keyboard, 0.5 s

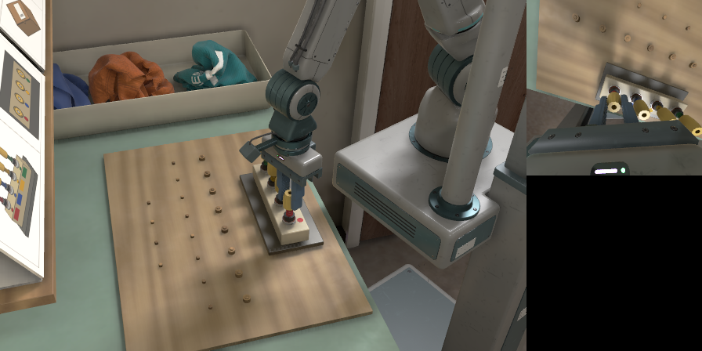R 50 755 864, 1 100 0, -64 1 77, 24. Base. Camera 867, 0 63 78, 100 0 0

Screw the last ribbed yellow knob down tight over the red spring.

> w1 i1 e57 x6
